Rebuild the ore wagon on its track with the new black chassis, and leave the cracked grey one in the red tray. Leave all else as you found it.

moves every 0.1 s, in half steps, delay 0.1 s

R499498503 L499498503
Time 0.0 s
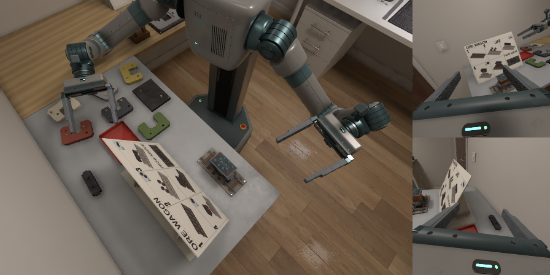C564 R410656336526533409404501472128e374681465 L565642305413524458458508591128e638696380

R499494503 L499494503
R499484503e500486500 L499484503e499486498
R501468502e502470499 L501468502e500470500
R501450502e502454499 L501450502e500452500
R502438503e500444496 L502438503e502440496
R499432503e497440495 L499432503e505438492
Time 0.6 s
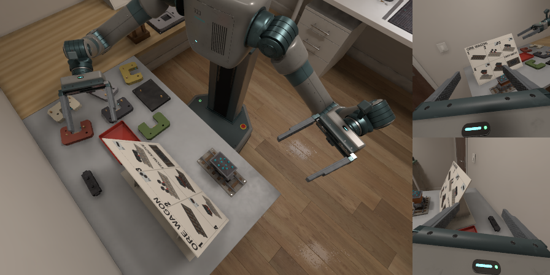C564 R410652336526533409404501472128e374677465 L565638305413524458458507591128e638692379

R499436503e498442497 L499436503e503440493
R499440503e499444498 L499438503e502442496
R499444503e500446500 L499444503e500446500
R502444503e500446500 L500442504e499446498
R501444502e500446500 L499444503e499446498
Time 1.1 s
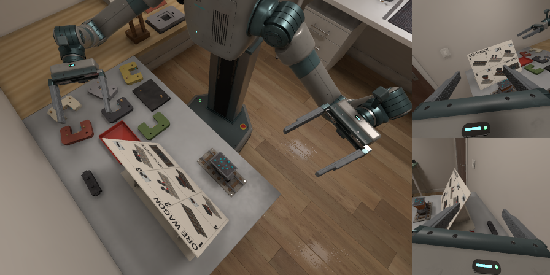C564 R410639336526533409404501472128e374665465 L565625305413524458458507591128e639679379

R501446502e500446500 L499444503e500446500
R499446503e500448500 L499446503e500446500
R499448503e501450502 L499448503e498448501
R499454503e505454504 L500456504e494454506
R499470503e505466504 L499470503e494468506
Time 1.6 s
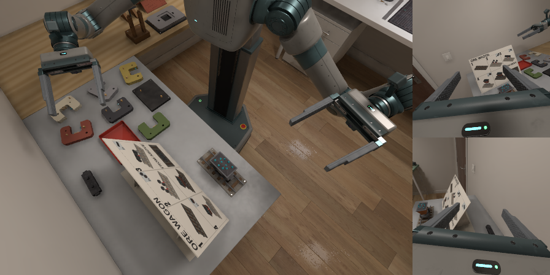C564 R410627336526533409404501472128e374651465 L565613305413524458458507591128e639665379

hold
L501494502
R499496503
hold
hold
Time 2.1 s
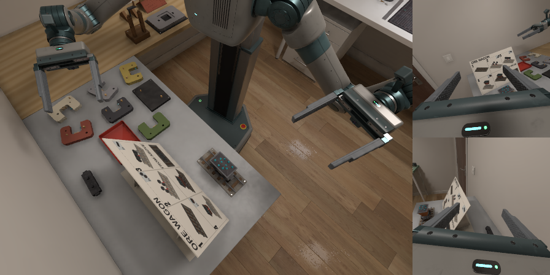C564 R410624336526533409404501472128e374649465 L565610305413524458458507591128e638664380

hold
B500500501
B496501510
B490503526
B484506543
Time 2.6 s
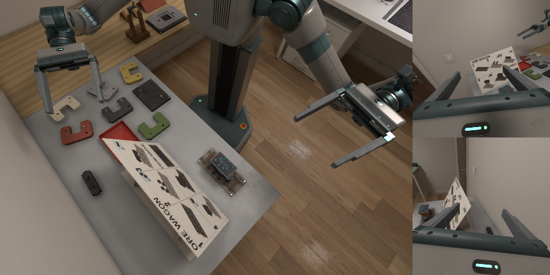C564 R414625333530533410405501469128e376649462 L570610307414524455455508589128e642664385

B479507556
B476508563
L502498504 B475508565
B478507560
B482505550
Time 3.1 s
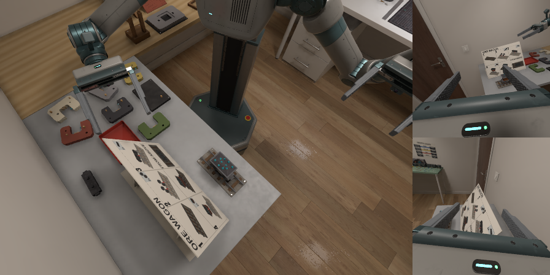C564 R455624321548533419414501449128e388649437 L613610330426524437437507577128e665664420

B488504535
B494502517
hold
hold
hold
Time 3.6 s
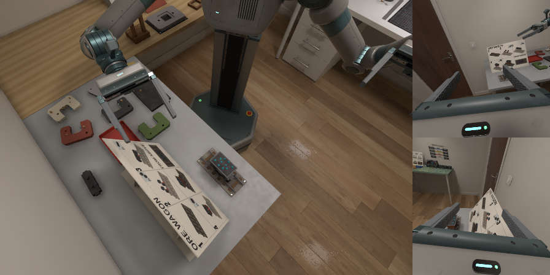C564 R466624318553533422417501444128e392649430 L623610337430524433432507573128e669663431

hold
hold
hold
hold
hold
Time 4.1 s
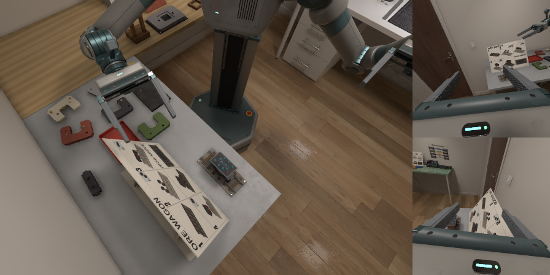C564 R466624319553533422417501444128e392649431 L623610337430524433432507573128e669664431

R500506506502506500500 L484510496501500498500
R503512512506512500500 L470524487505500495500
R504524517510522499500 L448542476508500492500
R505532519513530501500 L433556466512498491500
R506542525516536500500 L419568459514498488500
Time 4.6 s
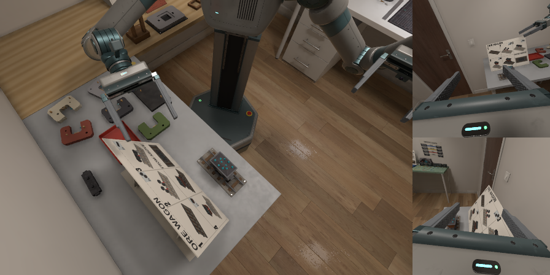C564 R467628320545537419412503453128e394652430 L616616333431529434432507573128e670663430

R505544528516540500500 L410576457515498488500
R506548531518542499500 L405580460515498486500
R507552533519542501500 L400580466517498485500
R509554535519542501500 L400580472515498486500
R508556537519542501500 L397580477515498488500
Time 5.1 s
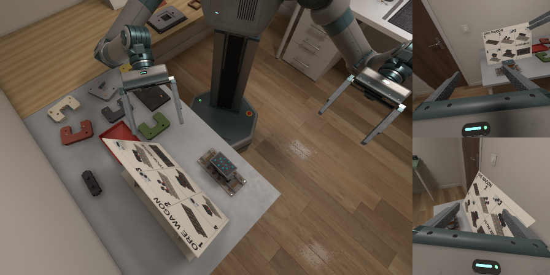C564 R468637326522547415403507479128e402659427 L598631325435542436432505573128e671661424

R510560539519542501500 L396580481515500488500
R510560541518542499500e558524460 L398576487514500488500
R514556538516536500500e503468454 L407568491512500489500
R511550534515532500500e457416445 L418560494510498491500
R507546533515528500500e443390438 L427552496510498491500
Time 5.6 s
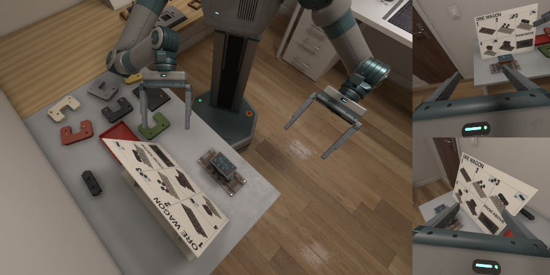C564 R471651334496558419401508511128e411660416 L576649320440554441432503573128e666662408

R506552538516530500500e466400432 L419556498512500491500
R507560542518534499500e501426430 L409564501514500488500
R508560539516534500500e524460440 L412562502512500491500
R513552534515530500500e520448435 L423552505510500491500
R512544532512524499500e509412430 L434542509509500494500
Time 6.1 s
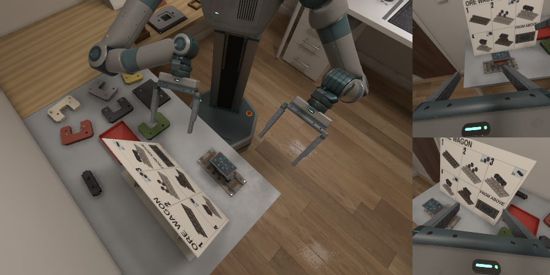C564 R473663341478566429406505535128e409646403 L559662320445563446431502572128e652669396

R510538530512522499500e506376418 L437540512509500494500
R507546535515526500500e517366413 L426550517510500491500
R507550535516530500500e536382416 L412558520512498491500
R504546532515526500500e541414436 L405562524512498489500
R505534526510520499500e533450459 L409558525512498491500
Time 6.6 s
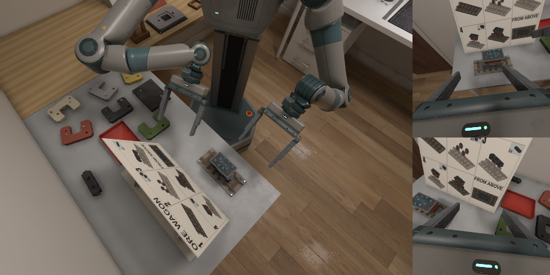C564 R475672347466571439413502550128e412625389 L544672322448569450431501572128e640675390

R503518518506512499500e519476479 L427546523508500492500
R501506510504506499500 L447530518507500494500
L472516511
L487506505
hold
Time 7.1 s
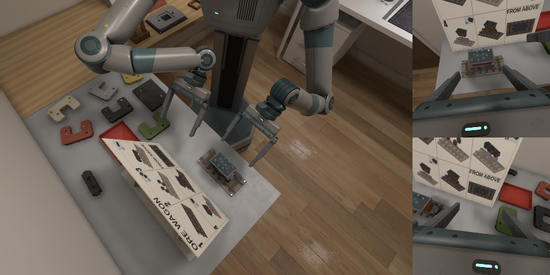C564 R475675349462573444417500556128e417619383 L532680325453575454430500572128e624681387

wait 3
R501498504
L501496504
R501498506
R499498504
hold
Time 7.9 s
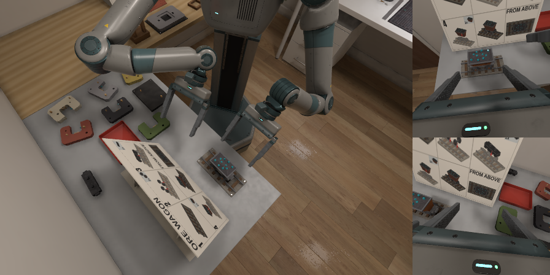C564 R476675349462574444417500556128e417619383 L532680326452575454430500572128e624681387

R499498502
hold
hold
L487506491500500500484
L474514478
L455526462
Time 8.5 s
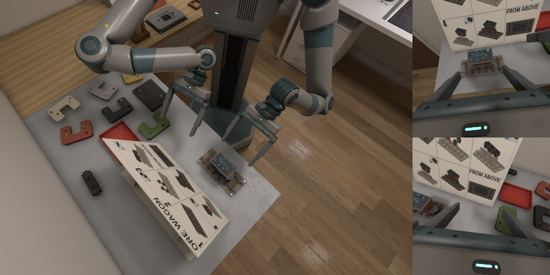C564 R475675350462574444417500556128e417619383 L532680325452575454430500572112e624681387

L444534450500502500500
L439534448
L444530452
L453520461
L465512468
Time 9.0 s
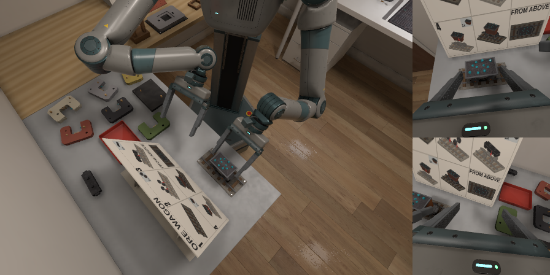C564 R475675349462574444417500556128e417619383 L520688314452575455431500572112e613682382

L477506481
hold
hold
hold
hold
L500498502498500500476
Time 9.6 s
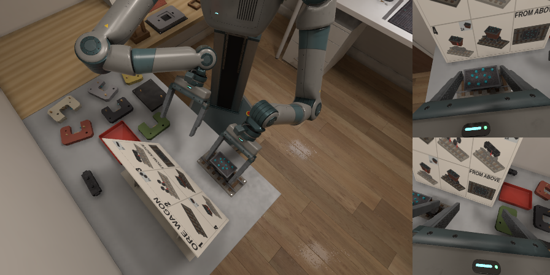C564 R475675350462574444417500556128e417619383 L516689311452575454431500572112e610682381

hold
hold
L500498502500500500500
L500490502e491500498
L500476502500500500495
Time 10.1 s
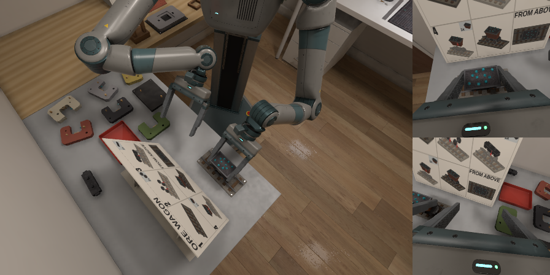C564 R475675350462574444417500556128e417619383 L516689311452575454431500572091e610682381

L500460498500502500500
L500448494500506500500
R510500498e508492492 L504450483500516500500
R524502490500502500500e529478476 L508460467500528500500
R548506477500506500500e558460454 L511472456500536500500
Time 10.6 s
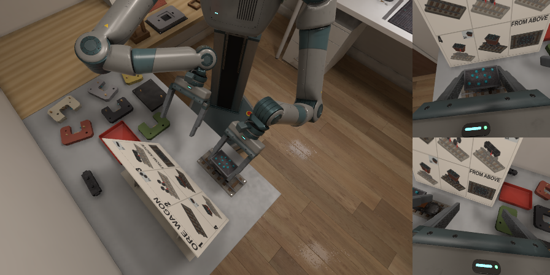C564 R476675349462574444417500556128e419618382 L516680308448575458437500578091e610678374

R573510463500508500500e591444437 L514478449500542500500
R591516454500510500500e620428428 L513478447500544500500
R604518446500512500500e641422429 L513476445500544502500
R610518445500512500500e649416437 L513476447500544502500
R611518442500514498500e651440453 L513476447500544502500
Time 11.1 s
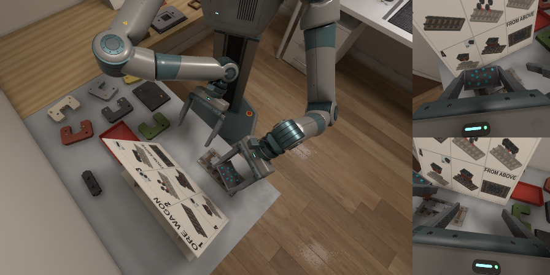C564 R493679340458573447421499562128e437607370 L519677298439575474461500592091e616669365

R613516442500514498500e639476468 L514476449498544500500
R614518444500514498500e627510482 L514476449498542500500
R608518447500512498500e617528490 L512478449498542499500
R601516449500510498500e609528497 L511476448500542500500
R584514458500508498500e591526501 L512476451500542500500
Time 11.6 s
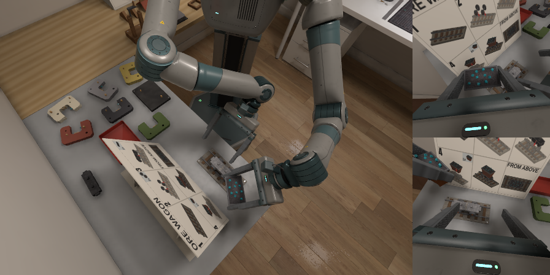C564 R519683327452573452429499571128e472603363 L522672285433574497496500600091e613654351

R564510469e569518503 L513478455500538500500
R541506481500502498500 L509482465498532499500
L506484474498524499500
L504488484498516499500
hold
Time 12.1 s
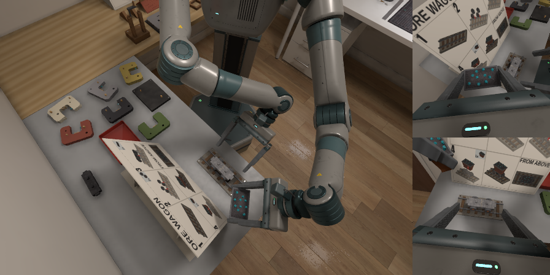C564 R528685322451574454431499572128e482606364 L524669277434574513519500598091e606642342

hold
hold
hold
R488510493
R475524482
R459540469
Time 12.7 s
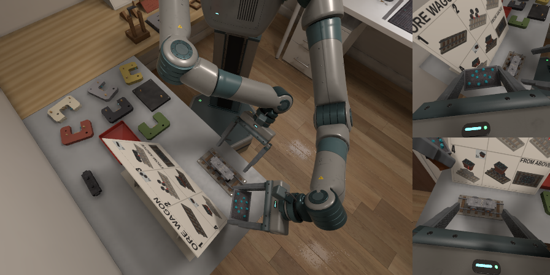C564 R527686321451574453431500572128e481606364 L525669277435575513520500598091e605642342

R453548462
R457548468
R469540477
R482524488
hold
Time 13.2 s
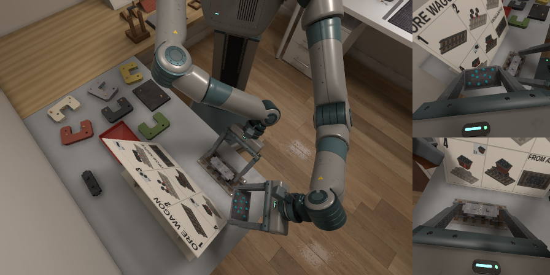C564 R519695315451574453431500572128e477611364 L524669277435575513520500598091e605642342

hold
hold
R499498502500500500482
hold
hold
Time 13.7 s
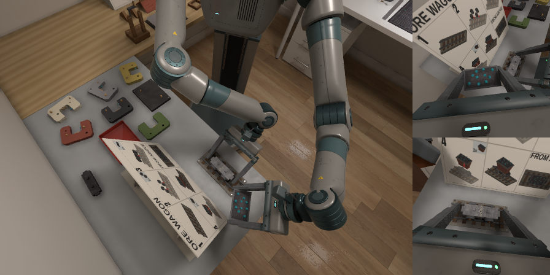C564 R518696314451574453431500572113e476611364 L524669277435575513520500598091e605642342

hold
R499496502498500500495
R499488502
R499476502
R499464502
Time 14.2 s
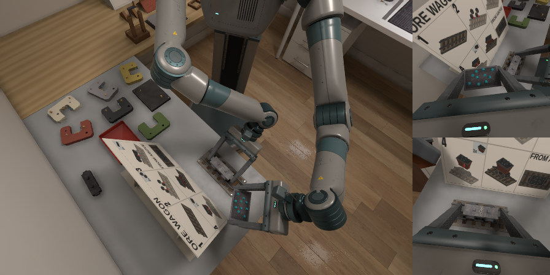C564 R518696314451573453431500572113e476611364 L524669277435575513520500598091e605642342

R499458502
R499458502
R499464502
R501476504
hold
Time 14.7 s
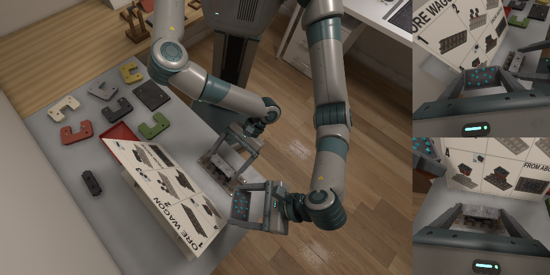C564 R518688314451573453431500572113e475606363 L524669277435575513520500598091e605642342

hold
hold
hold
R480496509
R459492519
R431488530500498498500
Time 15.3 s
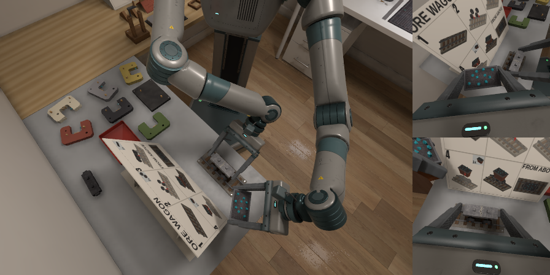C564 R517687314451573453431500572113e475606363 L525669277435575513520500598091e605642342

R412486537e408478505
R396484543502496500500e397474510
R386484548502496501500e392472515
R383484553502496501500e384472522
R382486555e383478528
